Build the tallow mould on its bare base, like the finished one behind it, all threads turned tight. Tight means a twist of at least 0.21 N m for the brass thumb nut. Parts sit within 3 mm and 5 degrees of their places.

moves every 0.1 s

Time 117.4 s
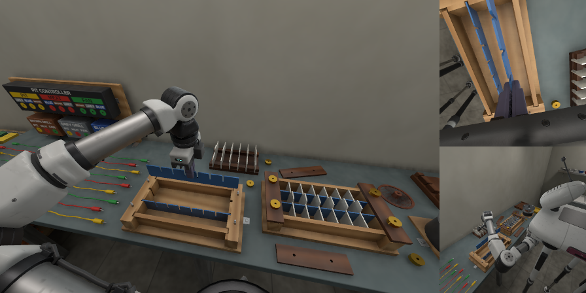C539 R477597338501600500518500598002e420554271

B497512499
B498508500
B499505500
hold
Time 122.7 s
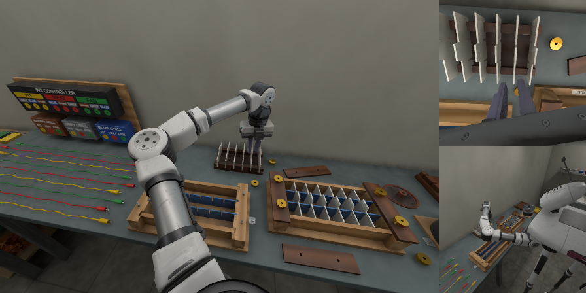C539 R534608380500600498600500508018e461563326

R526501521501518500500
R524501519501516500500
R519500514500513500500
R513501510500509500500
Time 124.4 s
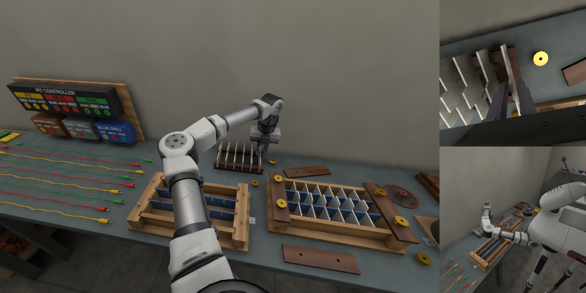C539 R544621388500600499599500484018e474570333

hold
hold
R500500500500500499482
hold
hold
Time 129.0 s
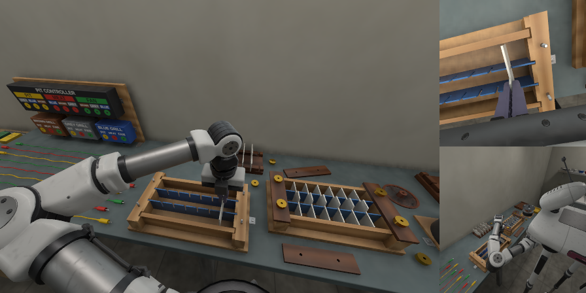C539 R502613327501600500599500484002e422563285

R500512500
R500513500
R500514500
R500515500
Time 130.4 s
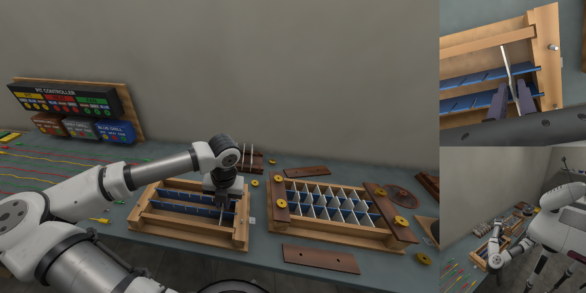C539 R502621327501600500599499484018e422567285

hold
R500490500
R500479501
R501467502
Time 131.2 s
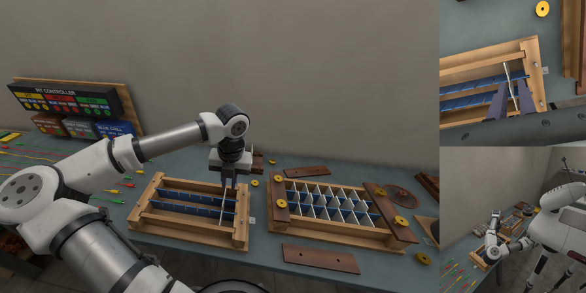C539 R508606337501600500599499483018e427559293

R525502548e529494539
R525502549
R525502549
R525503549
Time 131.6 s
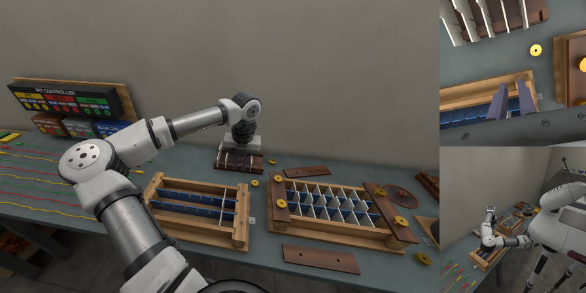C539 R518607357501600499599499483018e440558309

R525504549
R525503549
R525503548
R523503545
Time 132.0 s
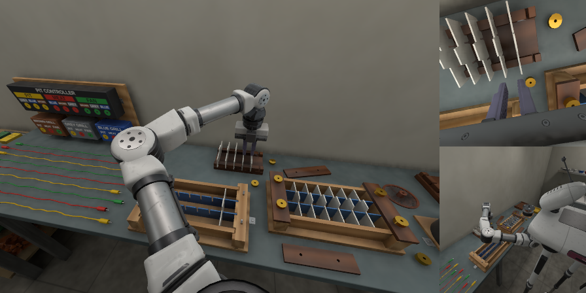C539 R528608377501600499599499483018e455559322

R521503541
R516502532
R511501523
R505501512
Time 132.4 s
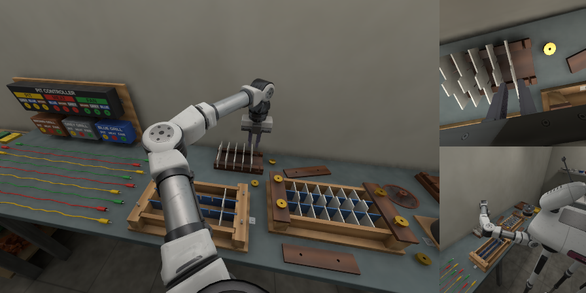C539 R535609389501600499599499484018e468560329

hold
hold
R500500500
R500501500
R500509501
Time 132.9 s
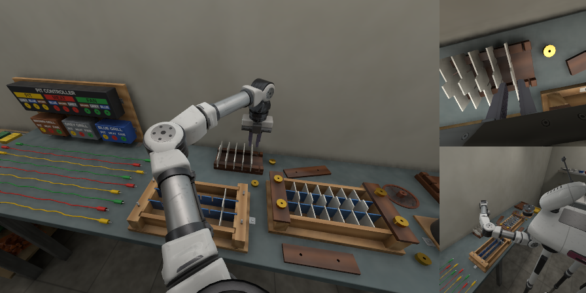C539 R535609389501600499599499483018e469561329

R500518501
R500522500
R500520500
R500518500
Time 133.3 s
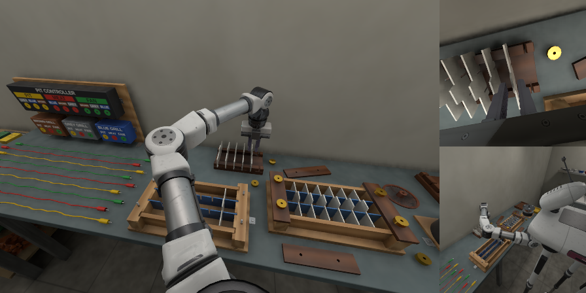C539 R535617390501600499599499484018e468564330

R500516500
R500511500
hold
hold
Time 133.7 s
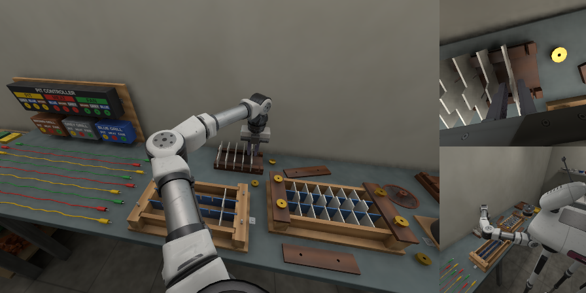C539 R535621390501600499599499484018e468567330

hold
R500500500500500500482
hold
hold
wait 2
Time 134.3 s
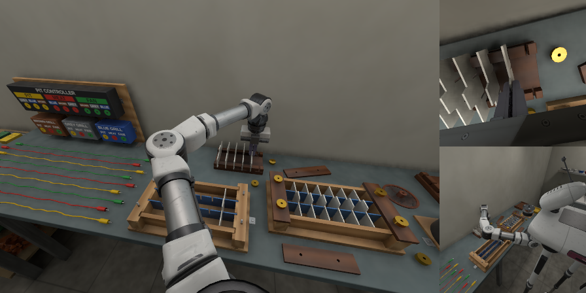C539 R535621390501600499599499484003e468567330

hold
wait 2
R500489500
R500478500
R500466500
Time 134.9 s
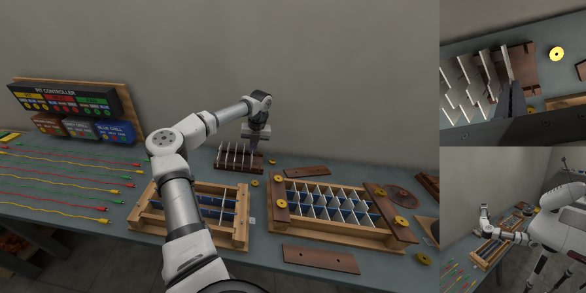C539 R535617390501600499599499484002e468564330

R499459499
R496453495
R491454488
R482469474
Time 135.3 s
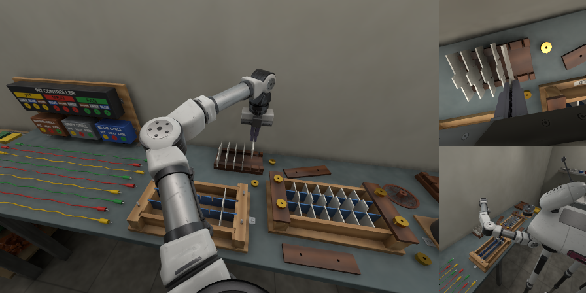C539 R534601388501600499599499483002e467556327

R474486462
R469498456
R468501454
R468503454
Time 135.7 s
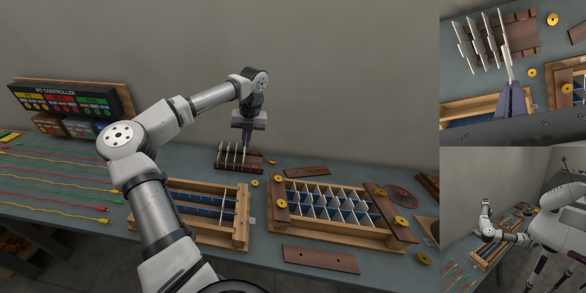C539 R521595371501600501599499483002e451553317

R468503454
R468503454
R468503454
R468502454e468502459
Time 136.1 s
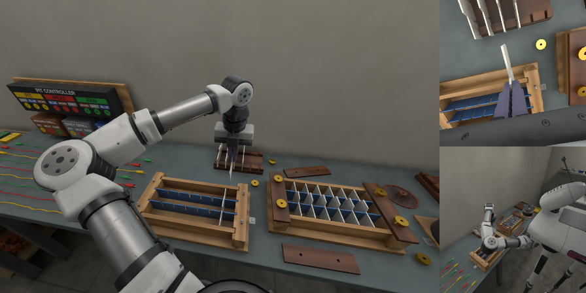C539 R508596352501600501599499484002e435555302

R469502454
R471502457
R473502461e478500456
R479502470e485490459
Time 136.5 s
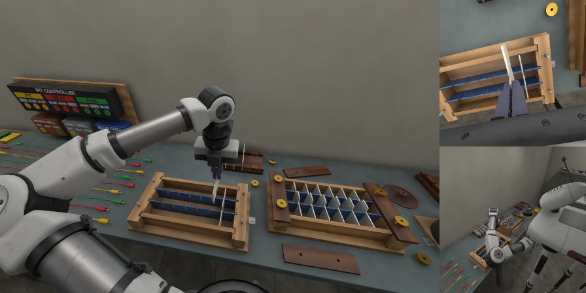C539 R496596334501600501599500484002e423556284

R485501478e491491469
R492501489e496497485
R497501496
hold
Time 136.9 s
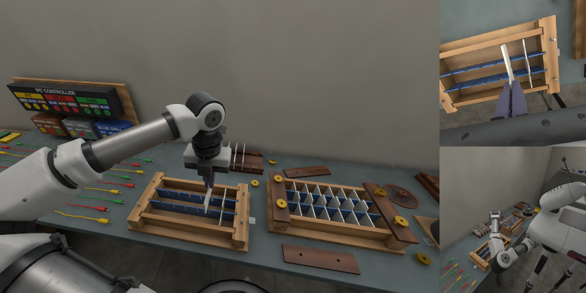C539 R492597328501600500599500483002e421554275

hold
R500510500
R500520500
R500524500
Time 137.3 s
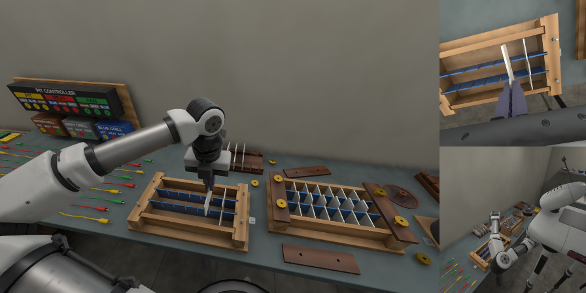C539 R492599328501600500599500484002e420556275

R500521500
R500515500
R500511500
R500508500
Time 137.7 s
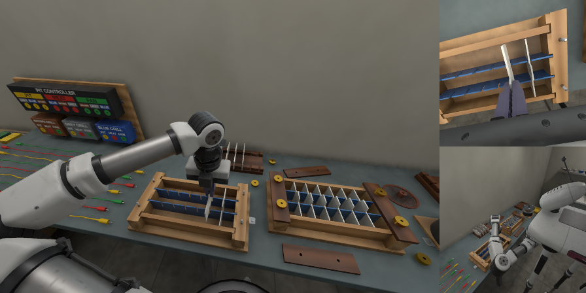C539 R492608328501600500599500484002e419559276

R500507500
R500509500
R500511500
R500512500
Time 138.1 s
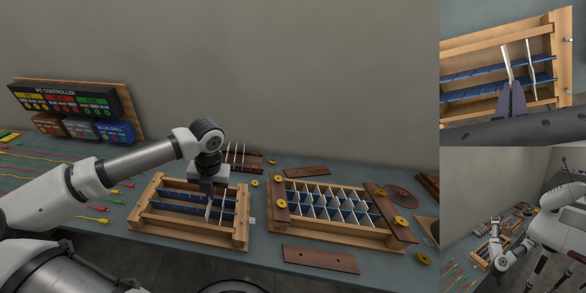C539 R492611328501600500599500484002e419561276

R500513500
R500513500
R500513500
R500514500
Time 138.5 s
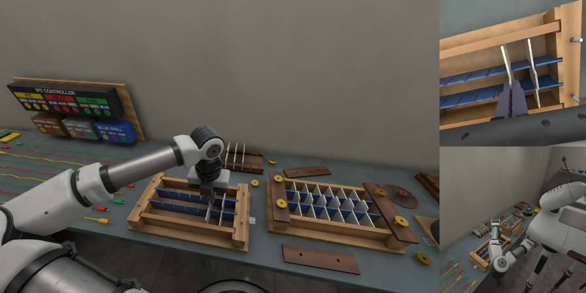C539 R492617328501600500599500484002e419564276

R500514500
R500509500
hold
R500501500
hold
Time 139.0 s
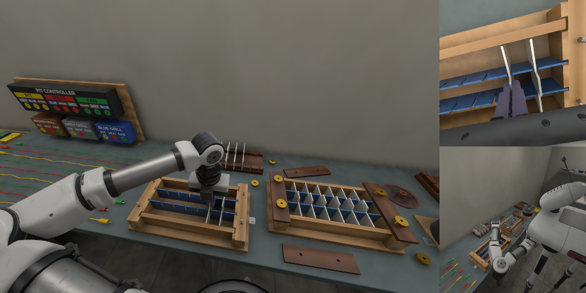C539 R492621328500600500599500484002e418566276

R500501500500500500516
hold
hold
hold
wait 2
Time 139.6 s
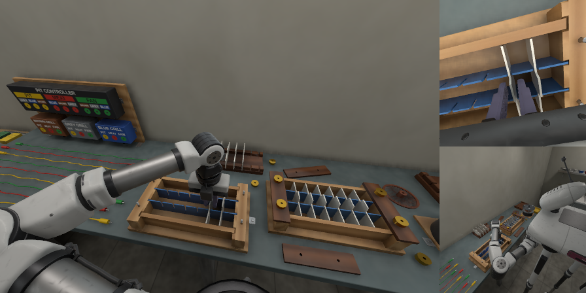C539 R492621328500600500599500484018e418566276

hold
hold
hold
hold
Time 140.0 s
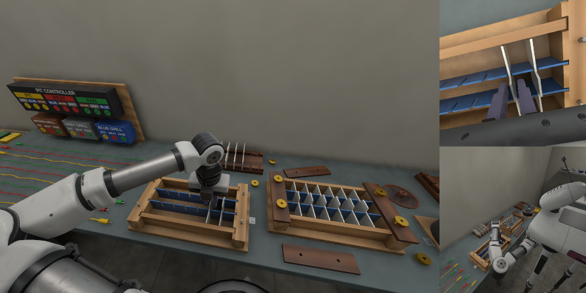C539 R492621328500600500599500484018e418566276

hold
hold
R500490500
R500479500
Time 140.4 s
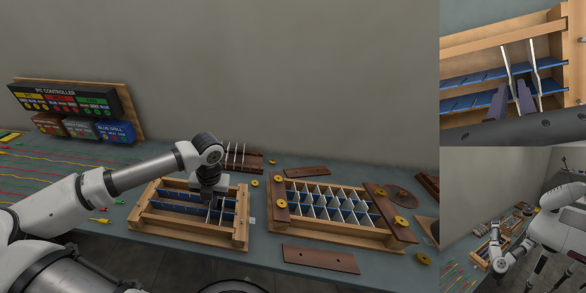C539 R492620328501600500599500484018e418565276

R501468502
R504464507e507479506
R512473522
R520487537
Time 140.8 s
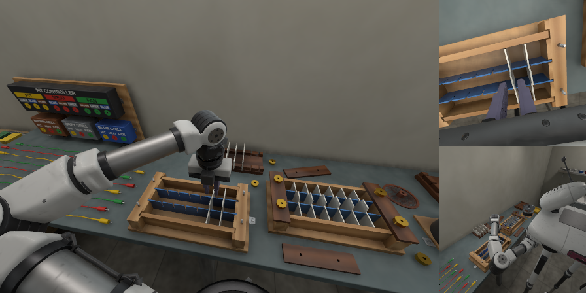C539 R494607333500600500599500484018e421558280

R525498546
R526502548
R526503548
R526503548
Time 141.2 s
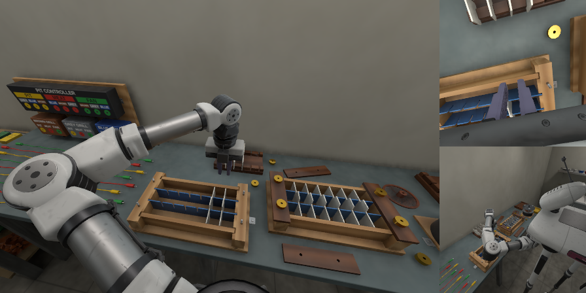C539 R505606352501600499599499483018e432556299

R526503549
R526503549
R526503549
R525503548
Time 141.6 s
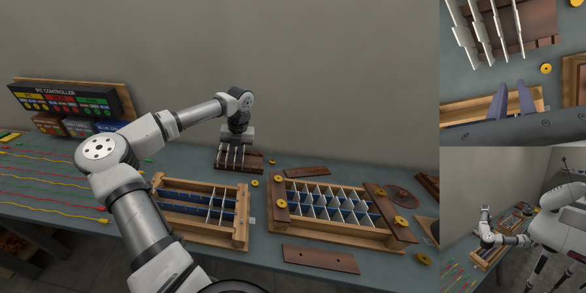C539 R514607369501600499599499483018e446557315

R524503545
R522502541
R517502532
R511501523
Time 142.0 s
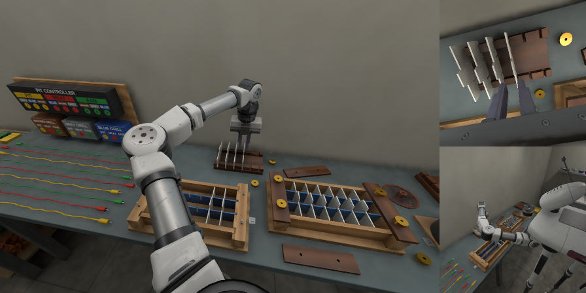C539 R525609388501600498599499483018e461559325

R505501512
hold
hold
hold
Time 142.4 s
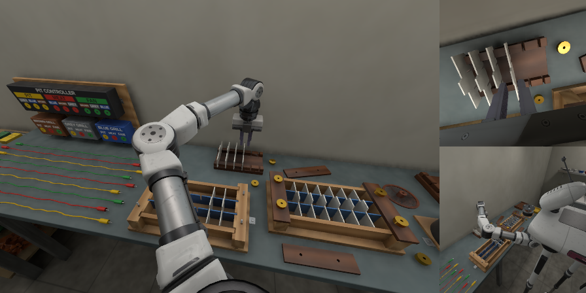C539 R526609391501600499599499483018e464559327

R500509501
R500518501
R500523500
R500520500
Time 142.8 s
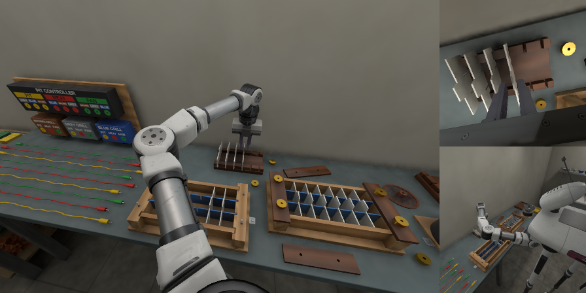C539 R526615391501600499599499484018e463562327

R500518500
R500517500
R500511500
hold
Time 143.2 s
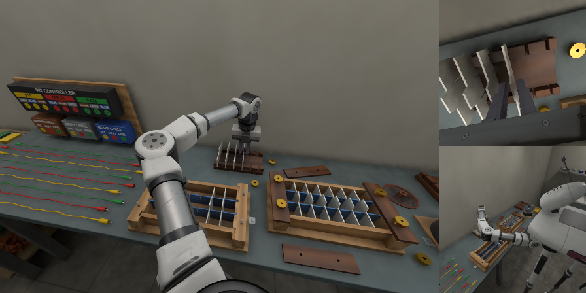C539 R526621391501600499599499484018e463565327

hold
R500499500500500500482
R500500500
hold
hold
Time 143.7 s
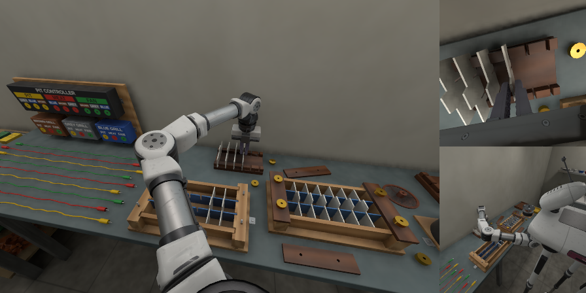C539 R526621391501600499599499484003e463565327

hold
hold
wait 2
R500490500
R500478500
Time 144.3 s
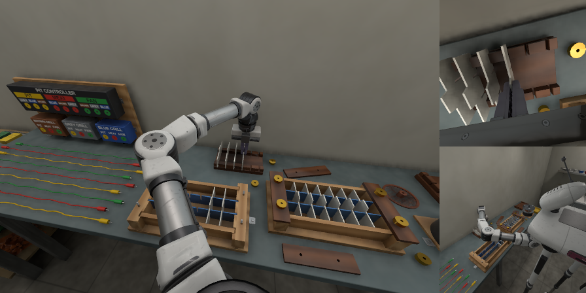C539 R526620391501600499599499484002e463565327

R500465500
R499458499
R496453494
R491454487
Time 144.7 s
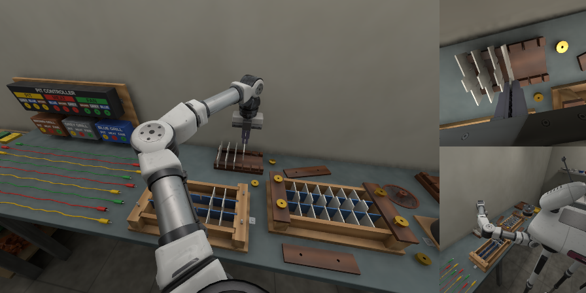C539 R526606391501600499599499483002e464557326

R482468474
R473486463e465487474
R468498456
R467502454
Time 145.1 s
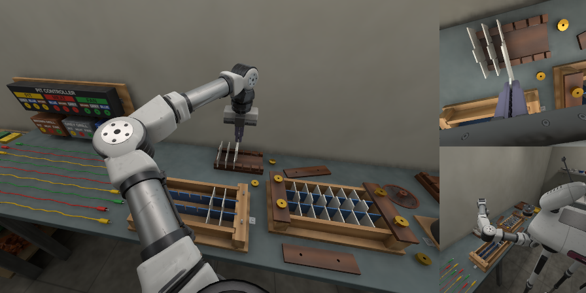C539 R515595377501600500599499483002e451551316

R467503454
R468503454
R468503454
R468503454
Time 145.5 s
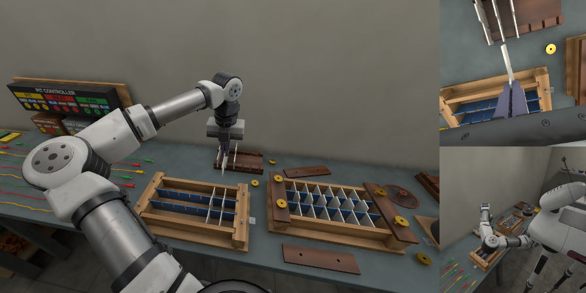C539 R504595360501600500599499483002e435551300

R467503454
R468502455
R469502457
R473502461
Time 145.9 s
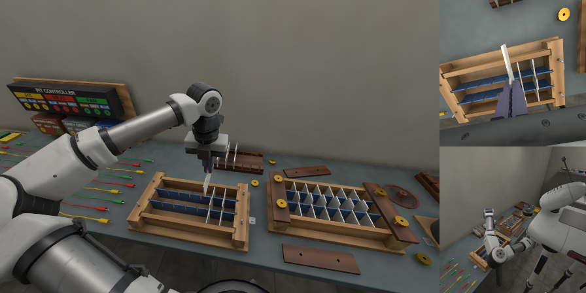C539 R490596342500600501599500484002e423555281

R478502470e486505464
R485501479
R492501489
hold
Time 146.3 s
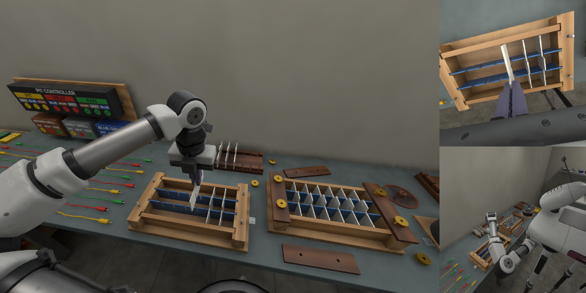C539 R482597330500600500599500484002e418557269

hold
hold
R500510500
R500520500
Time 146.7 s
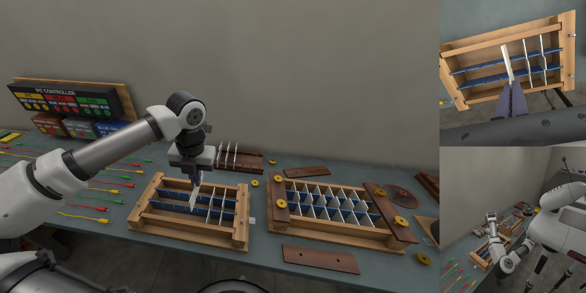C539 R482598330500600500599500484002e418557269

R500524500
R500520500500500501500
R500515500
R500511500
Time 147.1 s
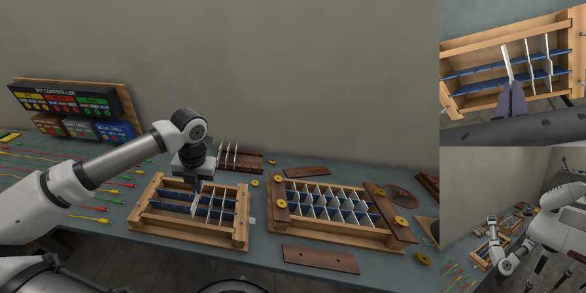C539 R482606330500600500599500483002e417561270

R500508500
R500507500
R500509500
R500512500
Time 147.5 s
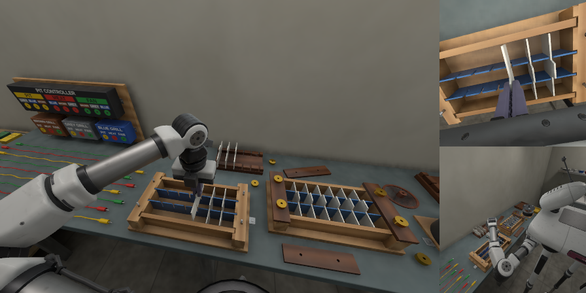C539 R482610330500600500599500484002e417563270

R500513500
R500512500
R500512500
R500513500
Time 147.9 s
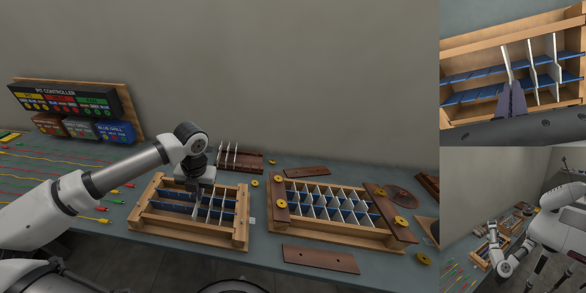C539 R482615330500600500599500484002e416566270

R500514500
R500514500
R500510500
hold
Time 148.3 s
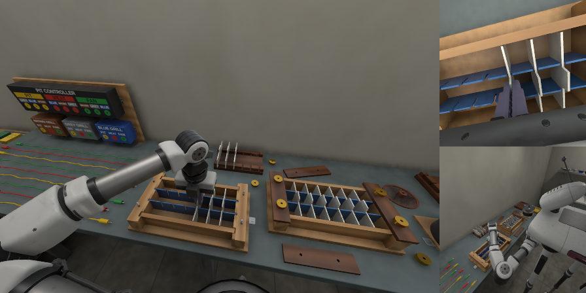C539 R482621330500600500599500484002e416569270

hold
R500501500500500500516
hold
hold
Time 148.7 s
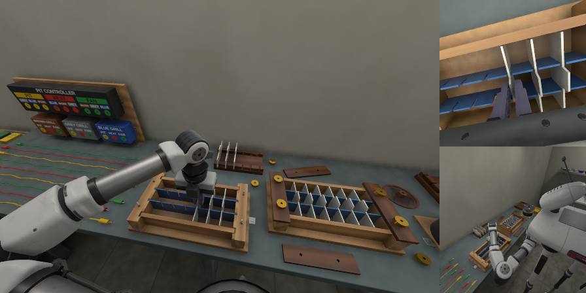C539 R482621330500600500599500484016e416569270

hold
hold
hold
hold
R500490500
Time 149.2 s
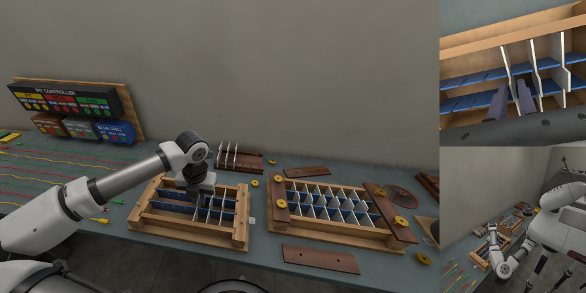C539 R482621330500600500599500484018e416569270

R500478500
R502467502
R505464507
R512474523
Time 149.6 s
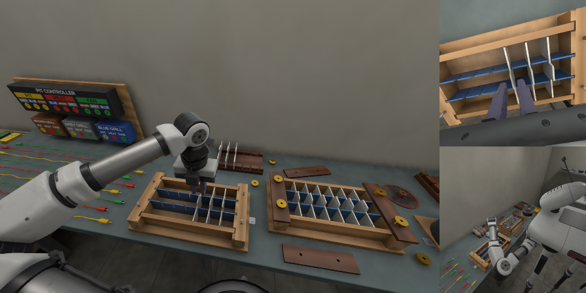C539 R483607332500600500599500484018e417563271

R521488538
R526498546e522489548
R526502547
R526503548
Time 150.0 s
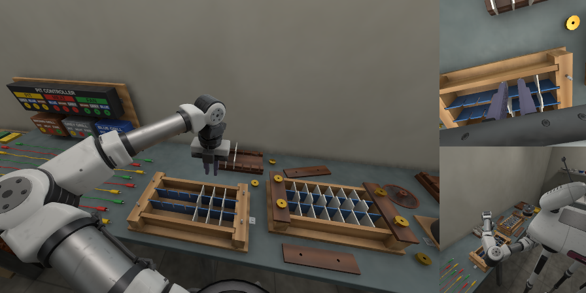C539 R494606351500600499599500483018e426558290

R527503548
R527503548
R526502548
R526503548
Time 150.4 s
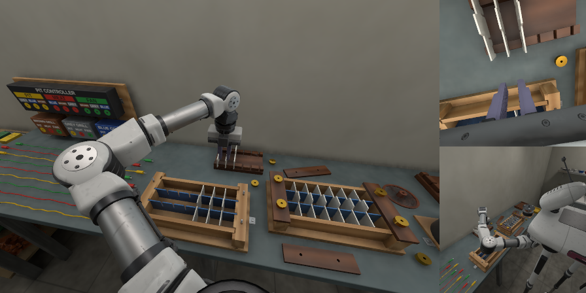C539 R505607371500600499599500483018e439558308

R526503548
R524503545
R522502540
R517502532
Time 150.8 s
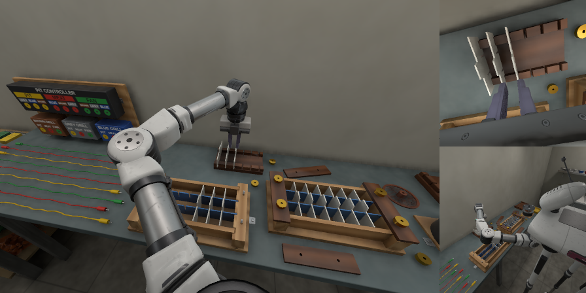C539 R515608388500600498599500483018e454559321

R512502523
R505501512
R502500504
hold
hold
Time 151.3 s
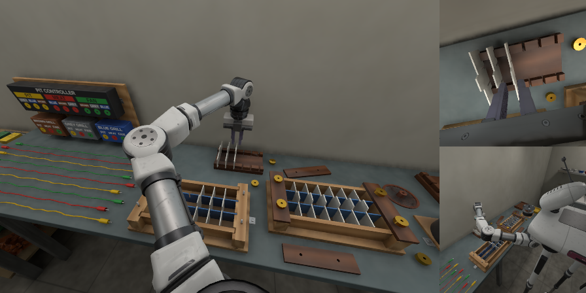C539 R517609393500600499599500483018e460560325

R499510500
R499518500
R499522500
R500520501
